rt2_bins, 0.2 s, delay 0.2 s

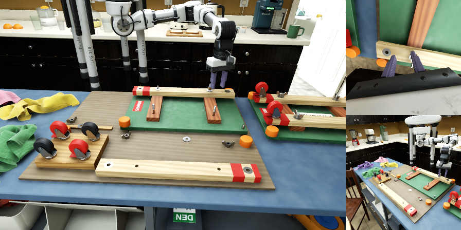R 714 222 899, 0 1 -100, -20 -98 -1, 39. Base. Camera 1288 -400 1263, -70 48 -54, 55 83 2

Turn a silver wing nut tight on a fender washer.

0 112 129 127 127 128 148 163 128 128 128
